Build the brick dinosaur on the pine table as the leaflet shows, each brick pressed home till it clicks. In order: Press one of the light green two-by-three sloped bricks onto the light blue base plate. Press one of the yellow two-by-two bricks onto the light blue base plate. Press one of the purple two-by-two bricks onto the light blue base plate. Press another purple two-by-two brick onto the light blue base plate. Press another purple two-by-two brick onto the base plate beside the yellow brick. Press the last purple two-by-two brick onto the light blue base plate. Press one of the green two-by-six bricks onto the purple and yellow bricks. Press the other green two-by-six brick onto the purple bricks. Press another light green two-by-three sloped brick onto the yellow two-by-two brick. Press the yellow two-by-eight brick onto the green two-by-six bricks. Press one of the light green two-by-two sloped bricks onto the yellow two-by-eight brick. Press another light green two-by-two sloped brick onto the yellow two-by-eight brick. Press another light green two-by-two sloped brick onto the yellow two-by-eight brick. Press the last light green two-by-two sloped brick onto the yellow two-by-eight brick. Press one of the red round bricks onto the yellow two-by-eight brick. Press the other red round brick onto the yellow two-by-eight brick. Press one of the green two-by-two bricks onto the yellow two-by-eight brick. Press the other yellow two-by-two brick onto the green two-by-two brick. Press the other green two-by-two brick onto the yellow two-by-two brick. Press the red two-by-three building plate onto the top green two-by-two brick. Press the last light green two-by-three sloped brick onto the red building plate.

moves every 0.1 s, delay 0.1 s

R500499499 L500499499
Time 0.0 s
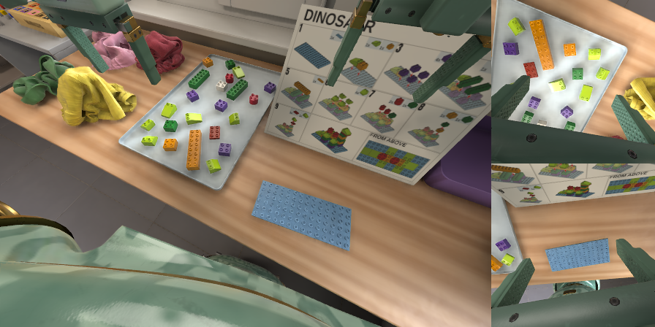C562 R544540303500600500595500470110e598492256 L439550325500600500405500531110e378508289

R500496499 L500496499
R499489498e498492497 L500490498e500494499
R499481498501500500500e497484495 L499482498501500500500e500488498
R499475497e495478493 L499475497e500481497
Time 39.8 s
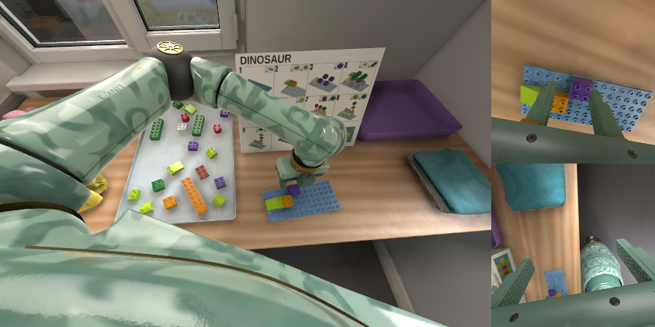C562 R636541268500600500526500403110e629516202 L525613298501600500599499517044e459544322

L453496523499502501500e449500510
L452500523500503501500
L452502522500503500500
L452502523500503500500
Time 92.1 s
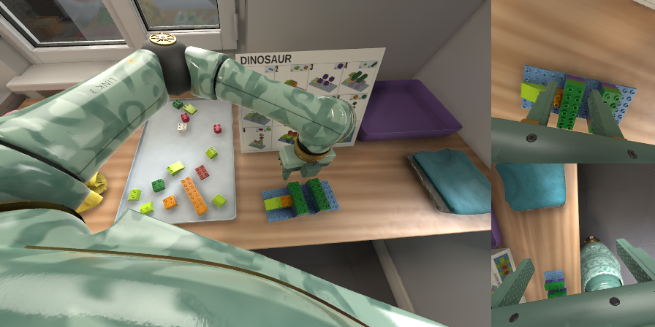C562 R636541268500600500526500403110e629516202 L525608302501600500598499518043e456543323

L453503529e448506508
L453503530
L453503531
L455503531500499500500
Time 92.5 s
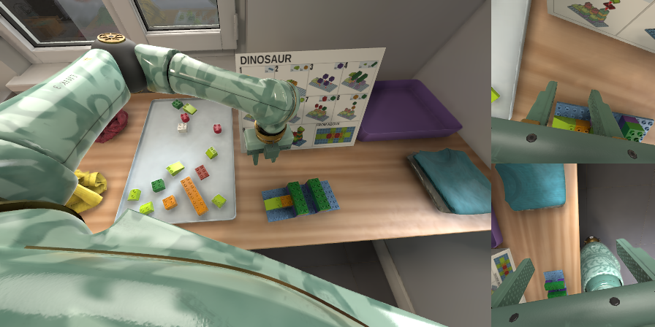C562 R636541268500600500526500403110e629516202 L502609316501600500598499518043e433545325

L456503532500498500500
L457503534500495501500
L458503535500492501500
L459502535500490500500
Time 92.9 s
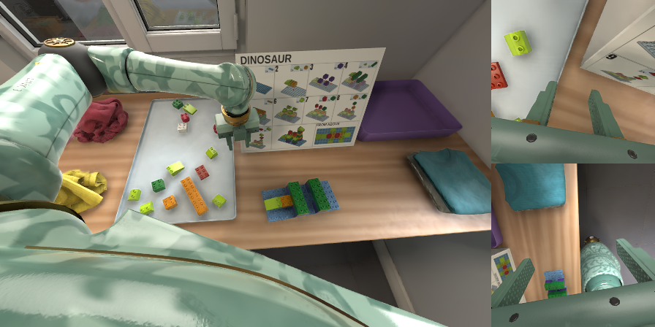C562 R636541268500600500526500403110e629516202 L485610329500600500597500525043e414545321

L459502536500487500500
L460502538500484500500
L461502539500482500500
L462503539501482501500
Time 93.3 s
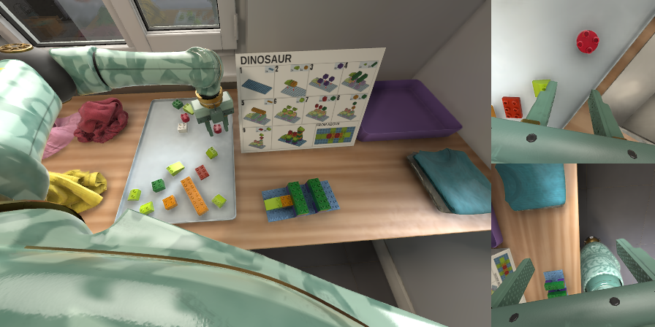C562 R636541268500600500526500403110e629516202 L465611347501600499587500549043e402545316

L463503539501481501500
L464502541500481500500
L465502542500481500500
L466502542501483500500
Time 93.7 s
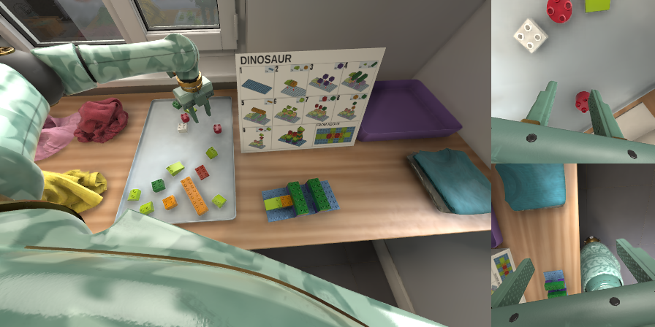C562 R636541268500600500526500403110e629516202 L449613365500600499570501572043e399545314

L468503542501486500500
L471505539501489500500
L476508533501491501500
L485509523501494501500
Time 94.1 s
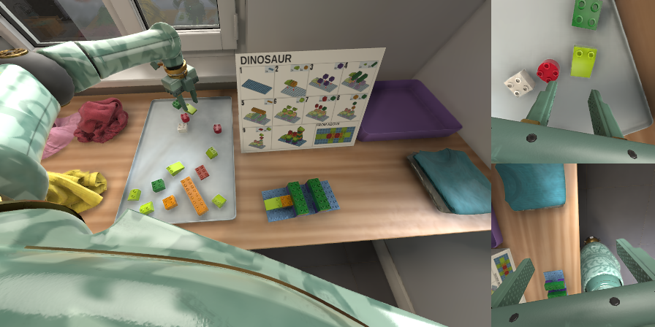C562 R636541268500600500526500403110e629516202 L436616380500600499557501582043e404547317

L492509513501496500500
L498505505
L500501501
hold
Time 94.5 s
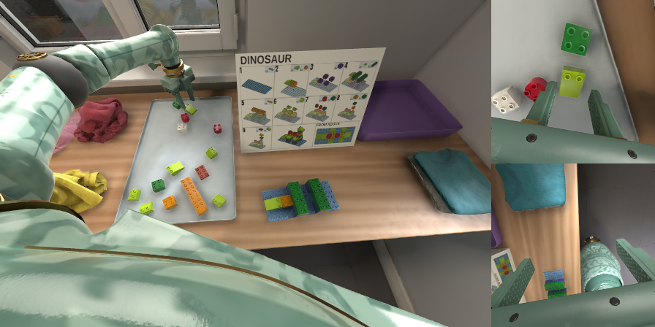C562 R636541268500600500526500403110e629516202 L435618383500600500555500583043e407548318

hold
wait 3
L501499499
hold
hold
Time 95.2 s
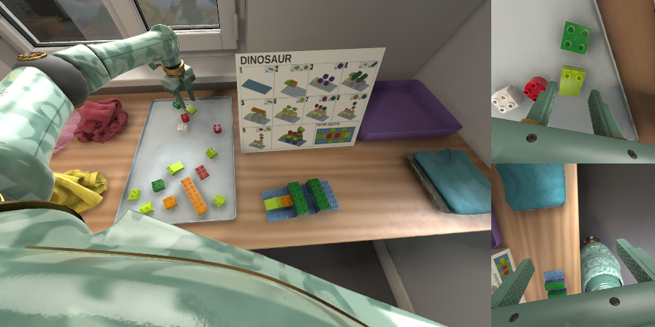C562 R636541268500600500526500403110e629516202 L435618382500600500555500583043e407548318

hold
L498504500500498500500
L497508500500497500500
L497510499500497500500
L497511499
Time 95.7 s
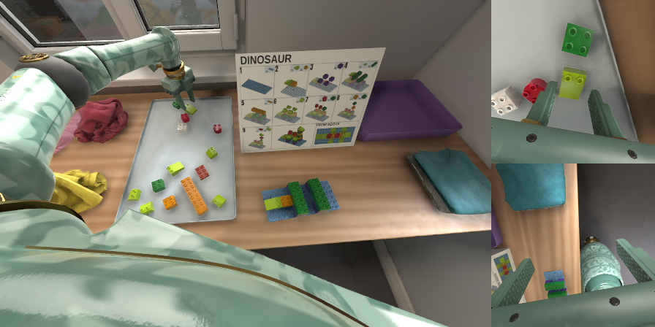C562 R636541268500600500526500403110e629516202 L435620382500600500553500585043e407550318

L498509500
L500506500
hold
hold
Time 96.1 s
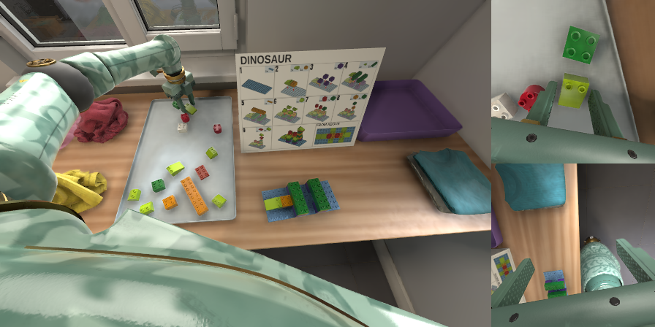C562 R636541268500600500526500403110e629516202 L434624382500600500552500585043e408551318

L499500500500500500460
L499500500500500500460
L500499499500500500468
hold
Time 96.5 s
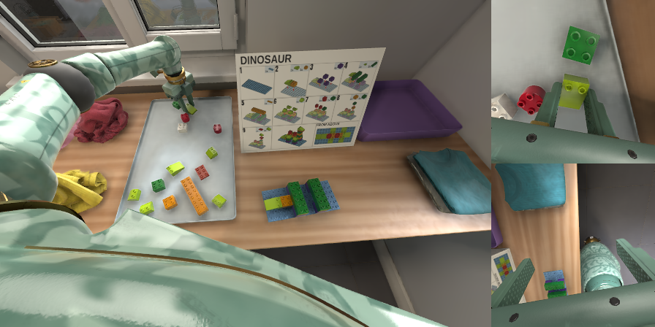C562 R636541268500600500526500403110e629516202 L434624382500600500552500585031e408551318

hold
L500500500
hold
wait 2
L500491499e497492500
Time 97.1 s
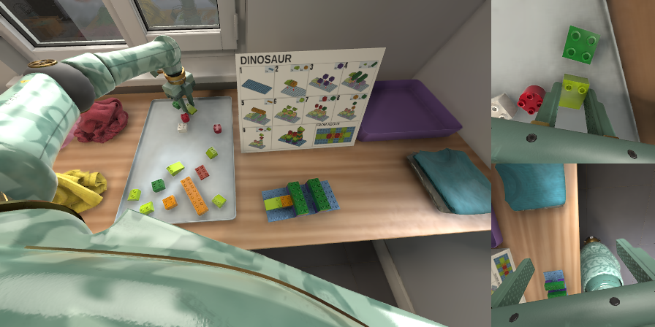C562 R636541268500600500526500403110e629516202 L434624382500600500552500585031e408551318

L501482498
L504475494500502500500
L509473488500505500500
L516477481500510500500
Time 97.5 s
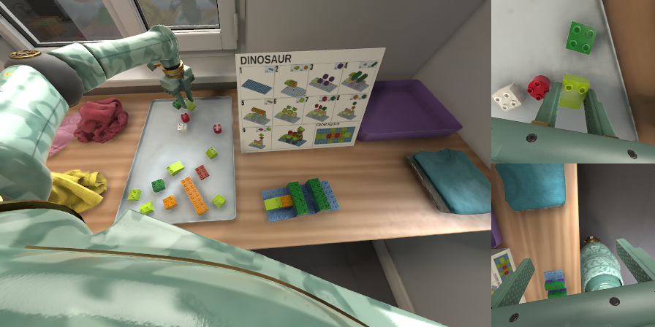C562 R636541268500600500526500403110e629516202 L436614380500600500555500584031e404546317

L520485476500515500500
L523492473499518500500
L524496472499519500500
L524498472499519500500
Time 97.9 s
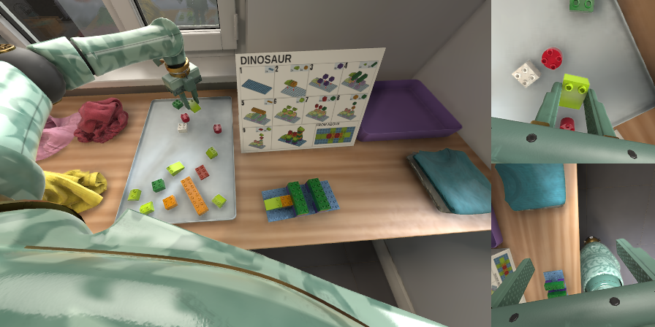C562 R636541268500600500526500403110e629516202 L447610368500600500576500565031e400544315

L524499472500520500500
L525499472500520500500
L525499472499519500500
L524499472499519500500e505498503
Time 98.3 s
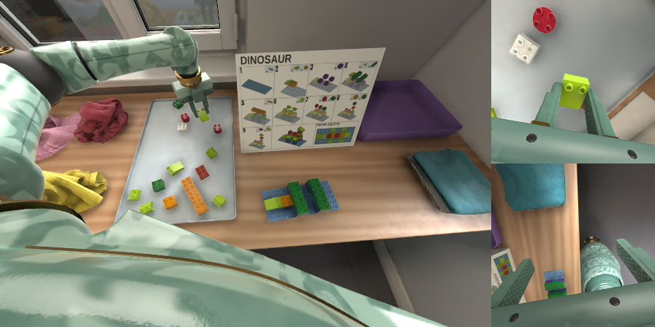C562 R636541268500600500526500403110e629516202 L457610357500600500590500543031e400545315

L524499472500519500500
L524499472500519500500
L524499472499519500500
L524499473499519500500
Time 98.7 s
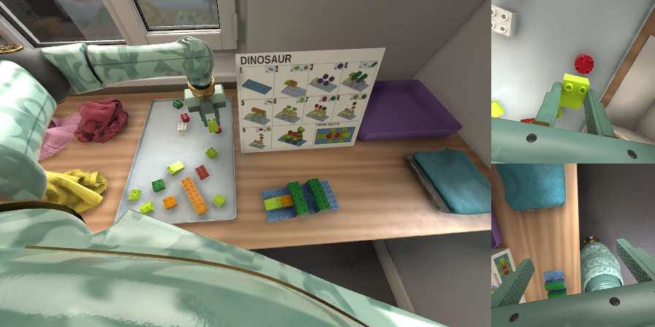C562 R636541268500600500526500403110e629516202 L468609346500600500599500515031e403545317

L524499473500519500500
L524499472500519500500
L524499472500519500500
L524499472499519500500
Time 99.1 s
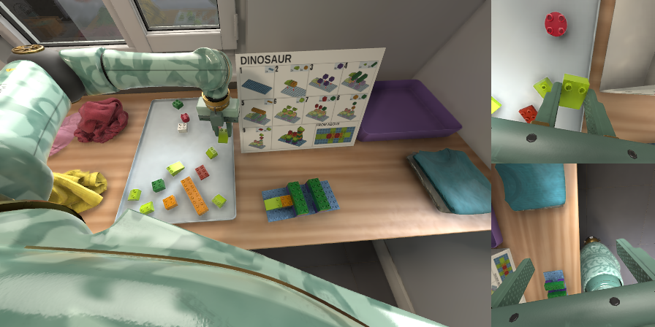C562 R636541268500600500526500403110e629516202 L480609332500600500598500482031e409546319

L524498472499519500500
L524498473500519500500
L524499473500519499500
L524499472500519499500
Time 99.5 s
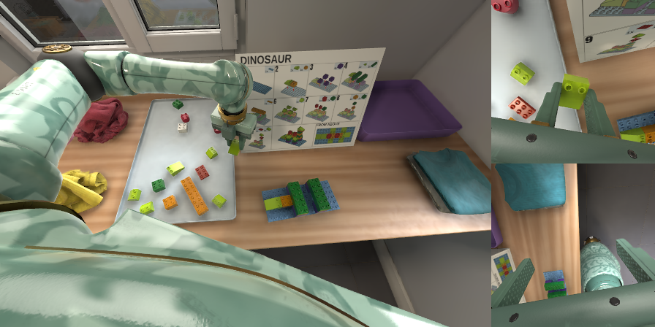C562 R636541268500600500526500403110e629516202 L490608322500600500590500457031e418548322

L524499472500519500500
L524498473500519500500
L524498473500519500500
L523499472500519500500
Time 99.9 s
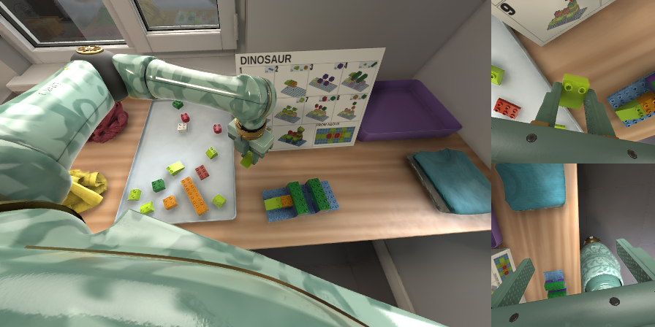C562 R636541268500600500526500403110e629516202 L502608309500600500572500430031e431549324

L523499473500519500500
L524499473499519500500
L524499473499519500500
L524499472500519500500
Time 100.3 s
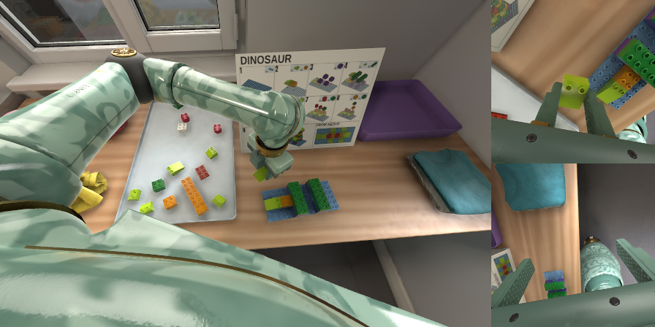C562 R636541268500600500526500403110e629516202 L512608299499600500552500414031e445550324

L524500472500519500500
L524502473500519499500
L522504475500518499500
L516507482500513500500
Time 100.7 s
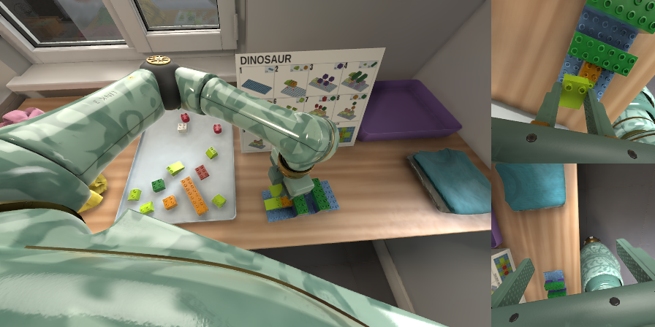C562 R636541268500600500526500403110e629516202 L522609287499600500525500403031e459553320

L509508489500508500500
L504505495
hold
hold
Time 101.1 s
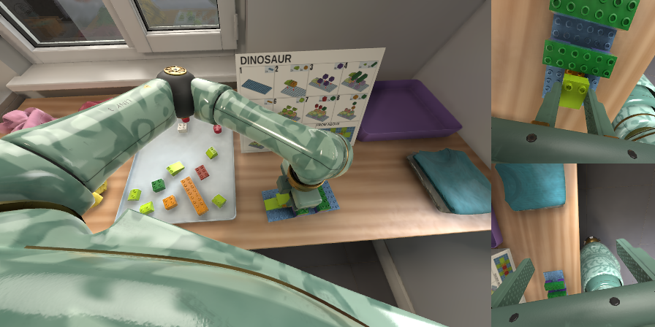C562 R636541268500600500526500403110e629516202 L525611284499600500518500402031e463555319

hold
hold
L499500500
hold
L499500500
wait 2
L500505500
L501511499500500499500
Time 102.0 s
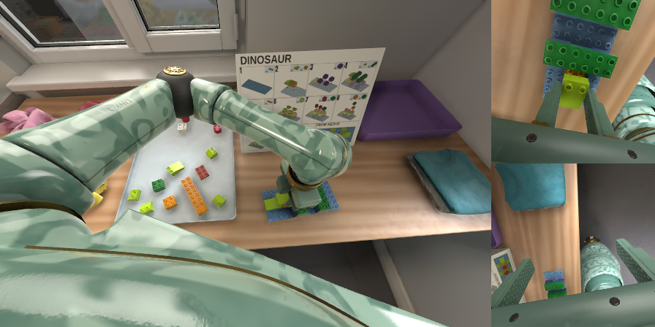C562 R636541268500600500526500403110e629516202 L525612285499600500518500402031e462556319

L501511499
L501509500
L501507500
L500505500
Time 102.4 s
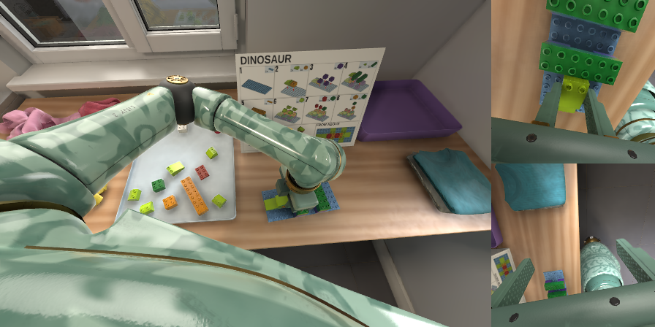C562 R636541268500600500526500403110e629516202 L525617284500600500518500402031e462559318

L500504500
L500504500
L500506500
L500509500
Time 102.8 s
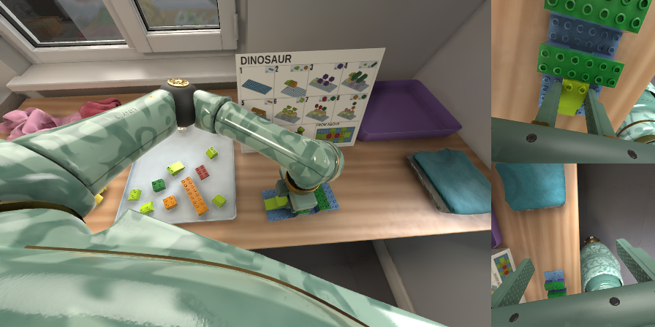C561 R636541268500600500526500403110e629516203 L526618285500600500518500402031e462560318

L500512500
L500513500
L500513500500500500500
hold
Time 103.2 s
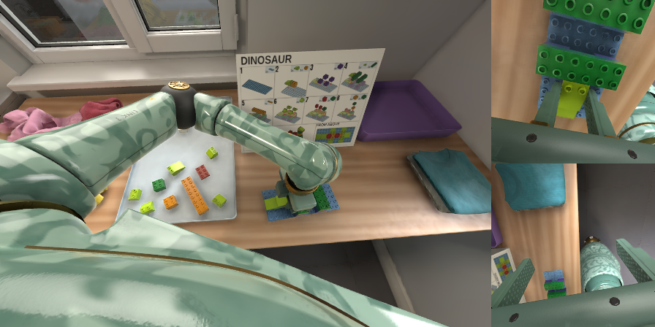C561 R636541268500600500526500403110e629516203 L526619285500600500518500402032e462561317

L499510500
hold
L499509500
L499505499
L499501499500500500510
L499500499500500500504
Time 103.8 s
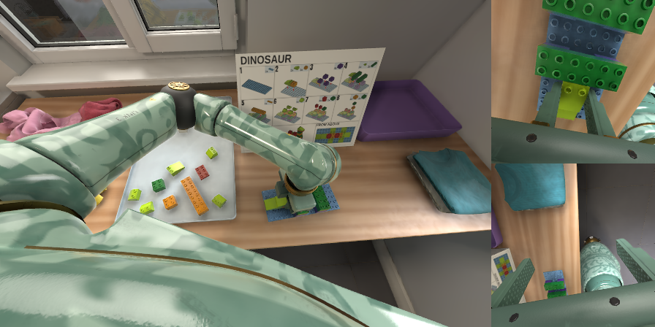C562 R636541268500600500526500403110e629516202 L526619284500600500518500402031e461561317

hold
hold
hold
hold
L500492500
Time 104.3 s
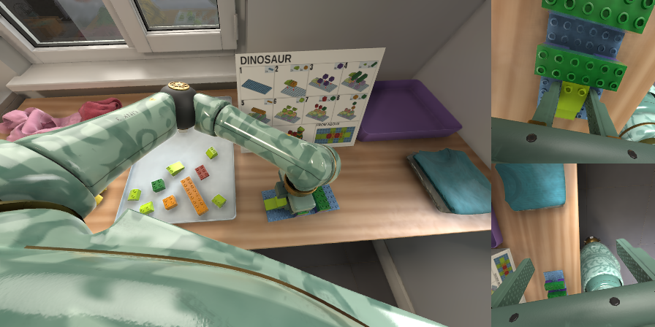C562 R636541268500600500526500403110e629516202 L525620284500600500518500402035e461561317

L499484500
L496479501500498500500
L492478504500496501509e494485507
L486481507500491501500
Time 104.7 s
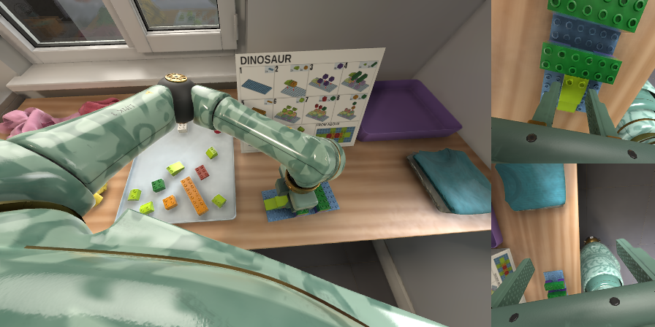C562 R636541268500600500526500403110e629516202 L524613285500600500520500402035e460555319

L481487509500486500500
L478493511500482500500
L477497511500481500500
L477499511499481500500
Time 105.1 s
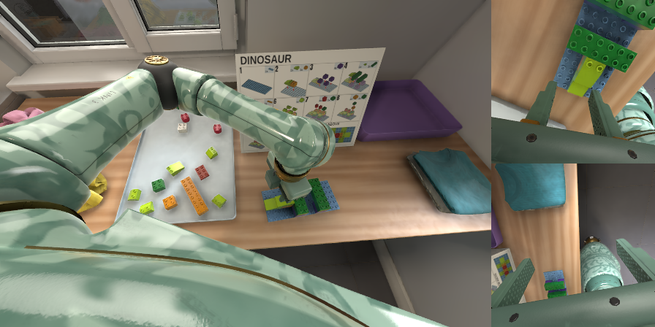C562 R636541268500600500526500403110e629516202 L516608289500600500541500409044e451550323

L477500511500481501500
L477501511500481501500
L478502511500481500500
L478502512500481500500
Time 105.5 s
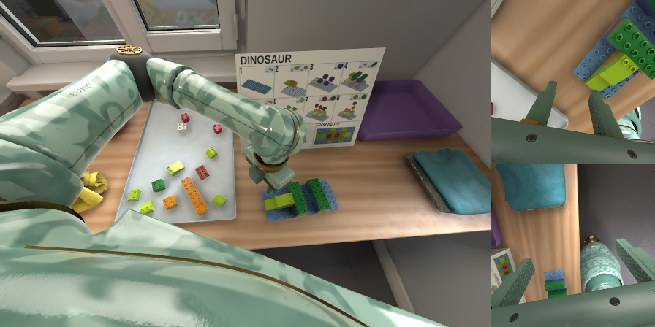C562 R636541268500600500526500403110e629516202 L505608295500600500568500427044e439548324

L477502512500481500500
L477502511500481501500
L477502511500481501500
L477501511500481500500
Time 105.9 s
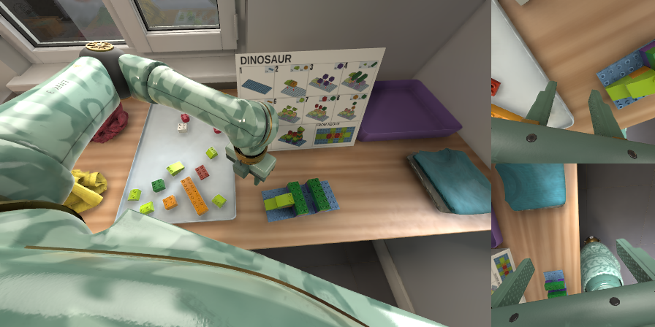C562 R636541268500600500526500403110e629516202 L495609300500600500587500450044e427547324

L477502511500481500500
L477502511500481500500
L478502511500481500500
L478502512500481500500
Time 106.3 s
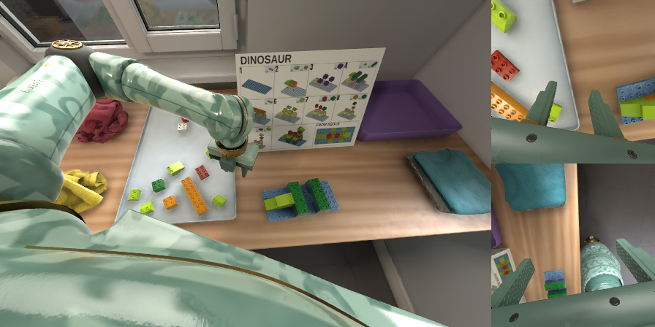C562 R636541268500600500526500403110e629516202 L486610304500600500597500474044e415546321

L477502512500481500500
L477502511500481500500
L478502511500481501500
L478503511500481501500
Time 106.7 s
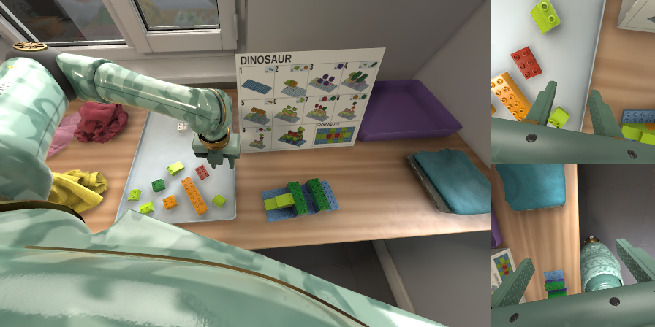C562 R636541268500600500526500403110e629516202 L476611309501600500600499503044e404544317

L478504511500481500500
L477505511500481500500
L479506510500483500500
L484508508500487500500
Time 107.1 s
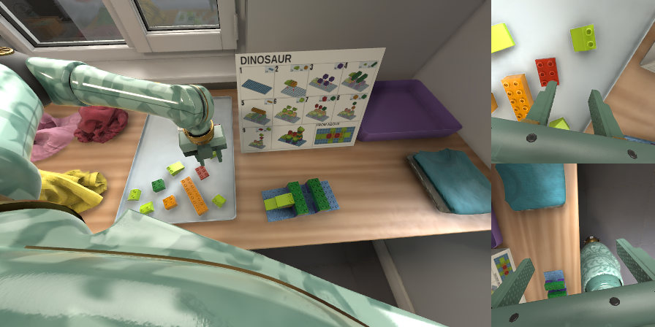C562 R636541268500600500526500403110e629516202 L465613314500600500594500534044e394544312

L490509505500492500500
L495506502
hold
hold
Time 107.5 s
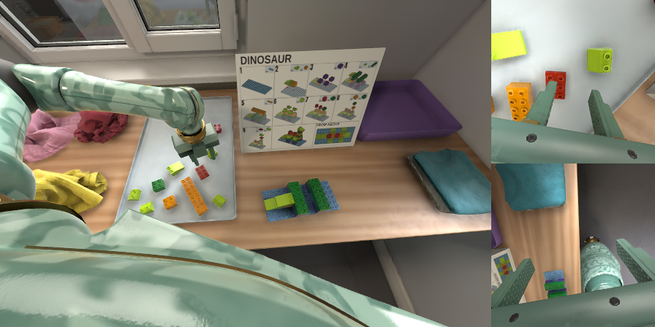C562 R636541268500600500526500403110e629516202 L462616316500600500591500541044e392545310

hold
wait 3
L501500500500499500500
hold
L500500499500500500500
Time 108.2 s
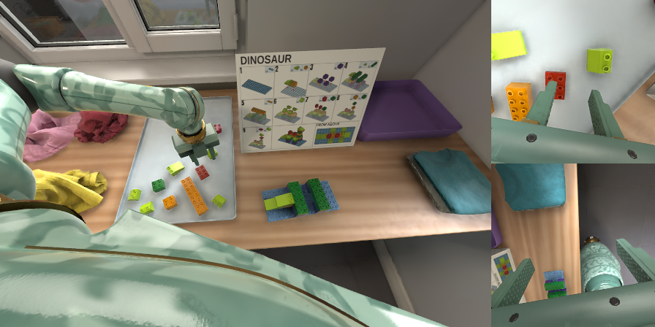C562 R636541268500600500526500403110e629516202 L462616316500600500591500541044e392545310

hold
B499499501
L500499500 B495495507
B488487519
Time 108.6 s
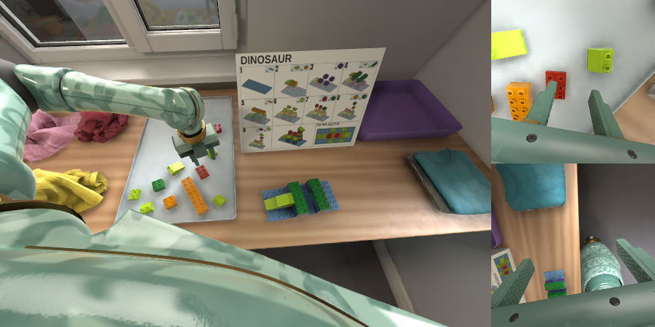C562 R636541268500600500526500403110e629516202 L462616315500600500591500541044e393545311

B481479532
B476473540
B474471542
B476473539
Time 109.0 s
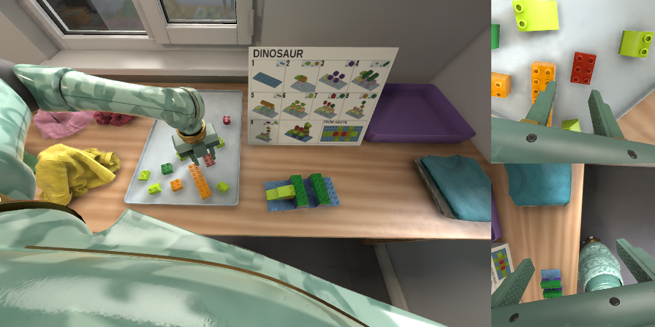C562 R636541268500600500526500403110e629516203 L462616316500600500591500541044e392545310

B481479531
B488487519
hold
hold
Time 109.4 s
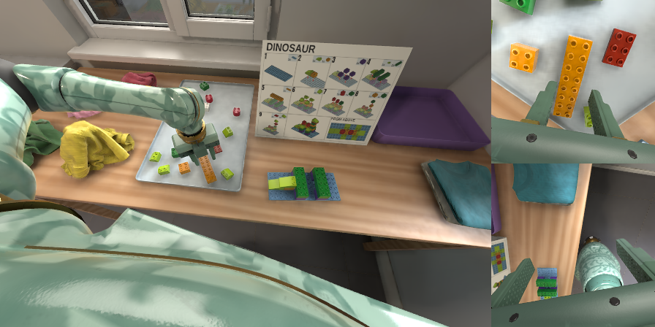C561 R636541268500600500526500403110e629516203 L462616316500600500591500541044e392545310

hold
hold
hold
L499504499
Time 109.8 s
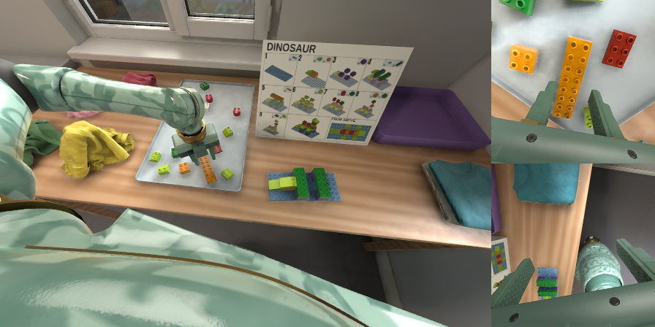C562 R636541268500600500526500403110e629516203 L462616316500600500591500541044e392545310

L498509499
L497513498
L498514498
L499512499
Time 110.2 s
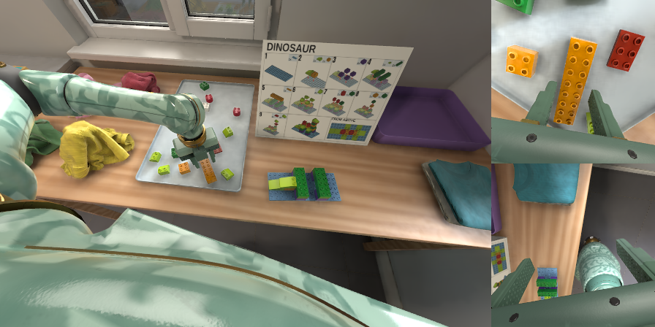C562 R636541268500600500526500403110e629516202 L461622315500600500591500541044e392548309

L500508499
L500504499
hold
hold
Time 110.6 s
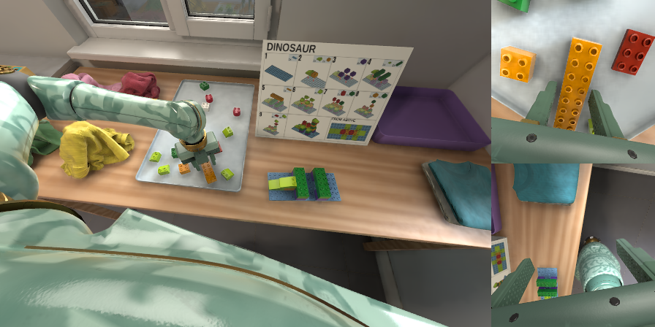C562 R636541268500600500526500403110e629516202 L461624315500600500591500541044e392549309

L500499500500500500460
L500499500500500500460
L500499500500500500468
hold
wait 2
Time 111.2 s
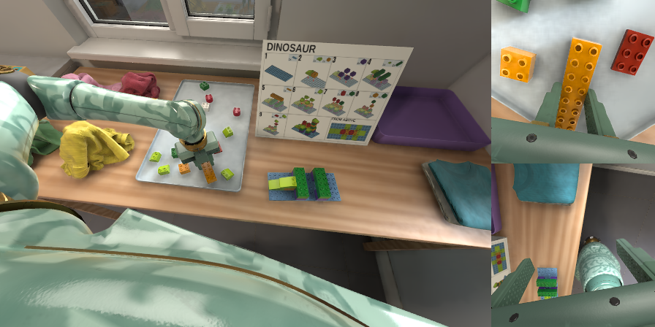C562 R636541268500600500526500403110e629516202 L462623315500600500591500541031e392549309

L499492499
L501483499
L510473497500497500500
L522468495500494501500
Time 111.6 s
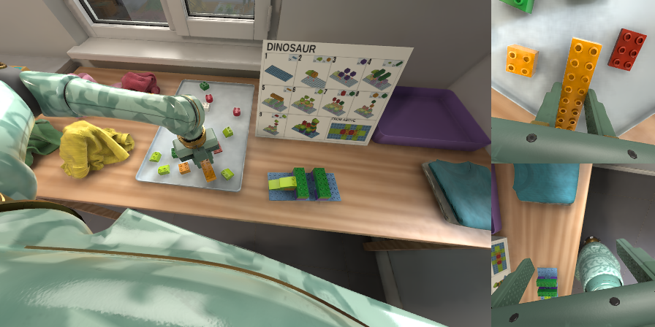C562 R636541268500600500526500403110e629516202 L463617315500600500590500543031e393546310

L536475492500489501500
L546485490500484500500
L551491488500482500500
L552494488500481500500
